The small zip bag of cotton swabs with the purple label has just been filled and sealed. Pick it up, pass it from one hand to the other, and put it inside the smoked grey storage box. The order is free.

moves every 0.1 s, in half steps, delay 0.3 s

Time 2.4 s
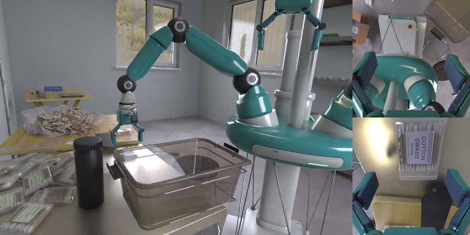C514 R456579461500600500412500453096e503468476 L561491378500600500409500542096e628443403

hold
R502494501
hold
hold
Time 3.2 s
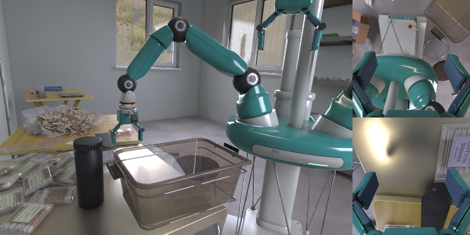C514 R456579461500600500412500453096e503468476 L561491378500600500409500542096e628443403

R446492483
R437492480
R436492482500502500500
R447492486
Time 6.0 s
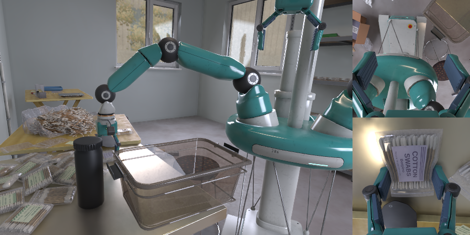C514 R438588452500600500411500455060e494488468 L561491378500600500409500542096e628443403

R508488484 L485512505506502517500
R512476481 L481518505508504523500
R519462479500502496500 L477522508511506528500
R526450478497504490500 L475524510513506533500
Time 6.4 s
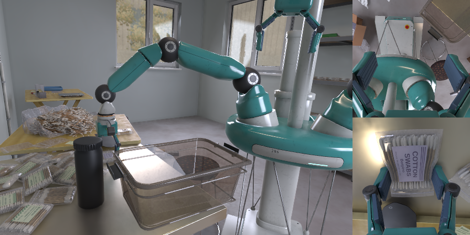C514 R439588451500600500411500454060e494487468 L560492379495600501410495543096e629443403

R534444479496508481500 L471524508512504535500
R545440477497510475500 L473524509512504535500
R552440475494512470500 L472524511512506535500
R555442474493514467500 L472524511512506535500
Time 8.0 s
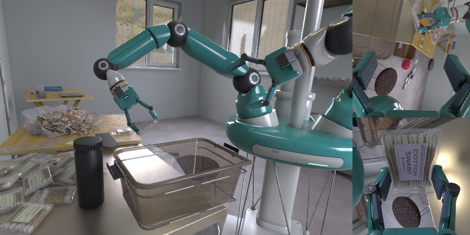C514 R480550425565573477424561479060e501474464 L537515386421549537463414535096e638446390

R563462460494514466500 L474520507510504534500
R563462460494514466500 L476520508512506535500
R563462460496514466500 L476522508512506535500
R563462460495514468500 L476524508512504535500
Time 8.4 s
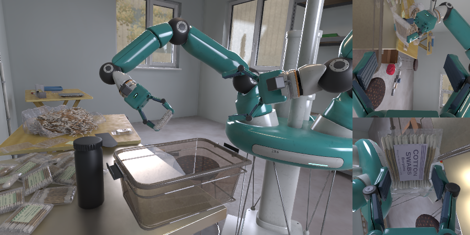C514 R494542417578554468439578484060e502471463 L531521388413526543486405529096e631455382

R559464463495514468500 L477522508511504532500
R554466467494512470500 L479520509510504530500
R542472474494510476500 L484514507508504524500
R531480480496508483500 L490510505506502517500
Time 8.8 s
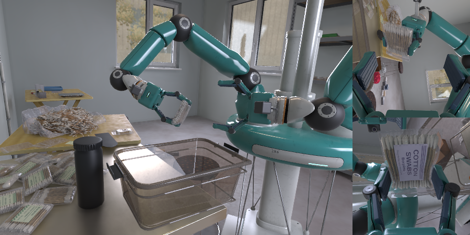C514 R507535408584533458458590486060e504469462 L526526389412499548512403520096e622468376

R516488491 L495504502
L499500504501500503500
R499498502500500500500
hold
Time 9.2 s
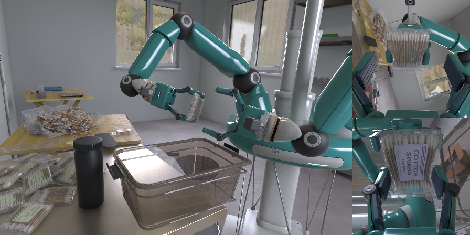C514 R515530402585518451472595486060e505467461 L523529390415483549527405514096e614480373

R502498501 L500498500
hold
hold
hold
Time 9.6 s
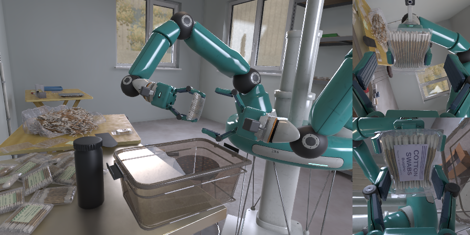C514 R515530402585518451472595486060e505467461 L522529390415483549527405514096e614481373

hold
hold
hold
L492496505
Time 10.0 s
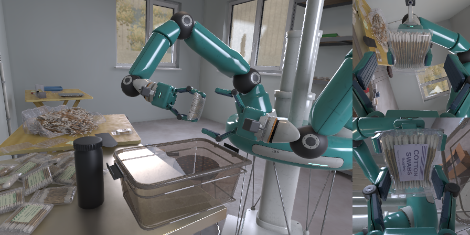C514 R515530402585518451472595486060e505467461 L522529390415483549527405514096e614481373

L482494512
L471494521
L463492524
L462492522
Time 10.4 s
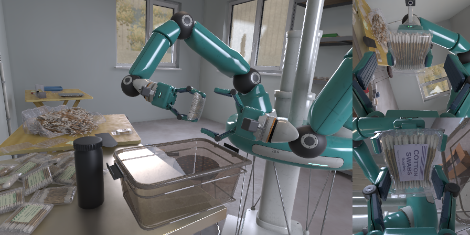C514 R516530402585518451472595486060e505467461 L521529391415483549527405514096e613481374

L469494518500500500461
L482496512
L493496506
hold
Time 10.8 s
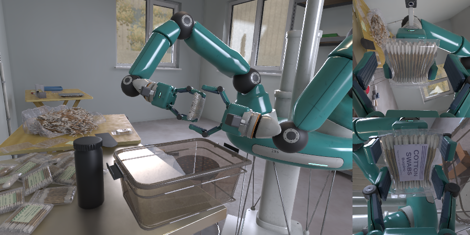C514 R515530402585518451472595486060e505467461 L514528395415483549527405514096e608482378

hold
L499498502
hold
hold
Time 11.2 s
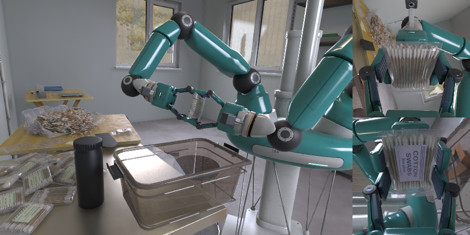C514 R516530402585518451472595486060e505467461 L512528396415483549528405514059e607483379

R500498500500500500526
hold
hold
hold
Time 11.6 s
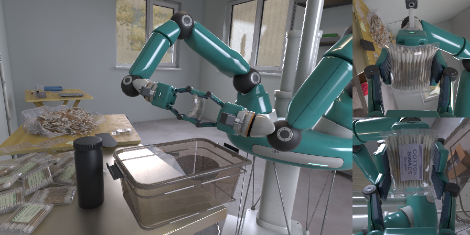C514 R515530402585518451472595486060e505467461 L512528396415483549528405514057e607483379

hold
hold
R499496502 L502496501
R493496506 L505498498
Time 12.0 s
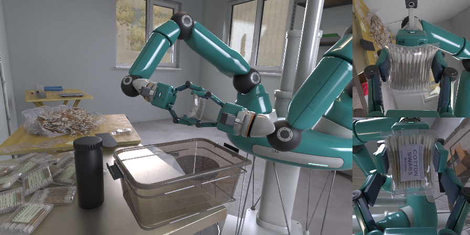C514 R515530402585518451472595486086e505467461 L512528396415483549527405514057e607483379

R487494510 L510498495
R480494514502502501500 L516500491497500497500
R472496517504504501500 L520502488495500492500
R470498516509506505500 L525504484491500486500
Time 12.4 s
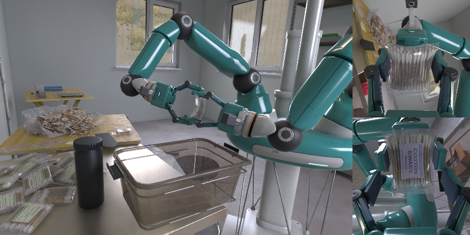C514 R514530403585518451472595486086e505467461 L513528396415483549527405514057e607483379

R471502514513510510500 L529506481487502478500
R474506511518514514500 L529504479483502472500
R479510509522516515500 L529504479480502469500
R482512508525518514500 L529506479481502467500
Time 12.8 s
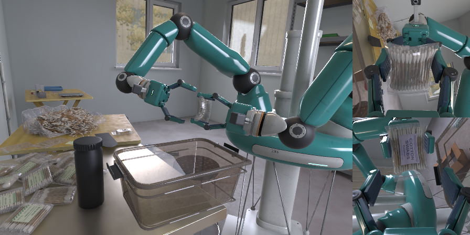C514 R509530406583523449469595491086e505467463 L517529393414492550520404519057e611479377

R483512506524518516500 L529506479481502467500
R481512505522516515500 L529506479481502467500
R480510507522516515500 L529506479481502467500
R480512507524518516500 L529506479481502467500
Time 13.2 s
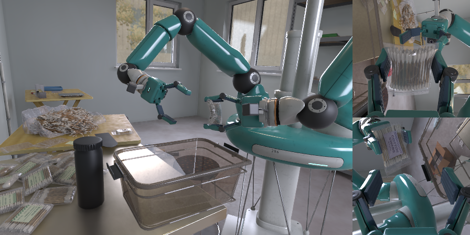C514 R504532408573539445460591511086e508462467 L523531388416518550498405532057e619470377

R482512508524518516500 L529506479479504466500
R482512508524516516500 L530506477479504466500
R482512508522516515469 L530506477481502467500
R484514507522518515500 L531506480481502467500
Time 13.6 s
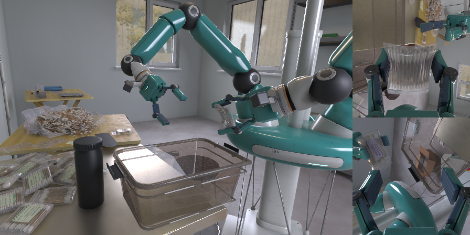C514 R500535409561556444453582531086e512457469 L530533384424545547477414545057e625462379

R487516506524518516500 L531506480481502467500
R487518506524516516500 L532506478481502467500
R488520504524516516500 L531506476479502466500
R490520505524518516500 L530506477480502464500
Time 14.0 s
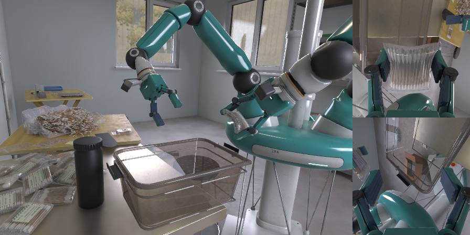C514 R496539410547571448449570551083e516453470 L536535379438568540459429557057e627458382

R491520507522518515500 L532506478481502465500
R491520507523516513500 L532506478481502467500
R489520506525516514500 L533506476479502466500
R490518505522516515500 L532504478480502469500
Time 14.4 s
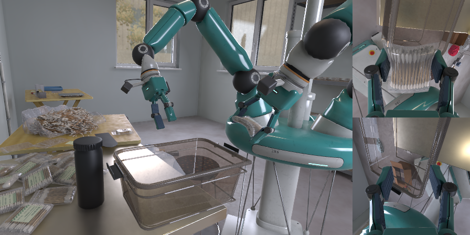C514 R494543411534583456450556566055e519449470 L542536374455584531446447565057e626456385

R492514505520516514500 L529504481483500472500
R494510504517512511500 L523502485488500476500
R495508502512508507500 L514502491490502481500
R497504501505504504500 L508500495
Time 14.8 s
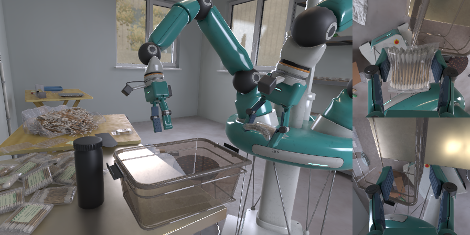C514 R491548412519593468454537581055e521448468 L549538369479596517436473572057e623456387

R499500502501502503500
L502496501
hold
hold
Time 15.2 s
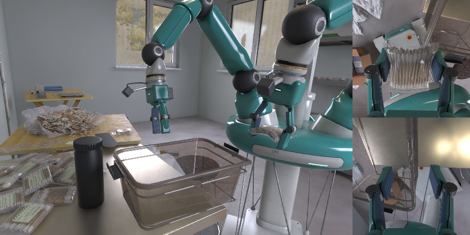C514 R490550413513596474457529586055e522448467 L552539367490599512435484574057e620457388

hold
hold
L499494502
hold
hold
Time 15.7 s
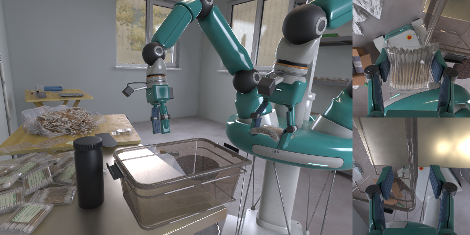C514 R490550413513596475457528586055e522448467 L552538367490599512435484574057e620457388

L502498501
hold
R503502499
R503512497
R505524491500500500481
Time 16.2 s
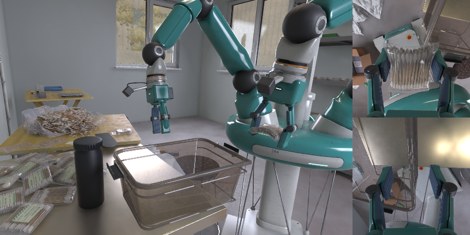C514 R490550413513596475457528586055e522448467 L552538367490599512435484574057e620457388

R505536487
R507542488
R506542490
R506536490500500500500
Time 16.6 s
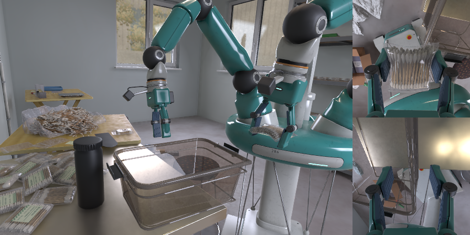C514 R491553412513596475457528586055e521449465 L552538367490599512435484574057e620457388

R505530491
R502522494500500500464
R501512498
hold
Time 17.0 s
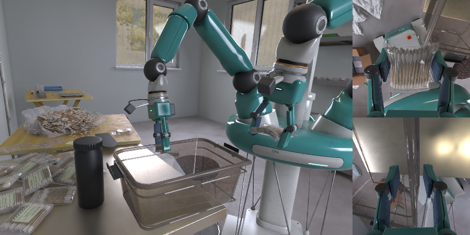C514 R492562409513596475457528586036e517453461 L552538367490599512435484574057e620457388

R502498501
hold
hold
hold
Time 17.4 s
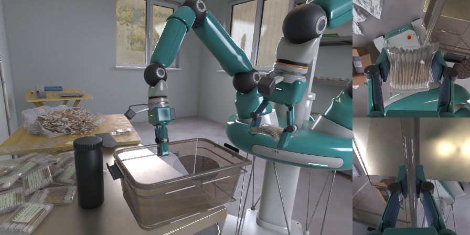C514 R493566408513596475457528586009e515455460 L552538367490599512435484574057e620457388

hold
R500496500
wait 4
R503490499
R505482498
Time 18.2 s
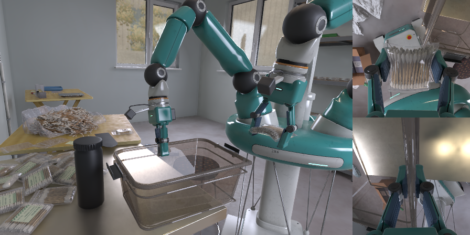C514 R493566408513596475457528586008e515455460 L552538367490599512435484574057e620457388

R513470494498498499500
R525464490498496499500
R543460482500494500500
R560462474502490501500
R576468465503486503500
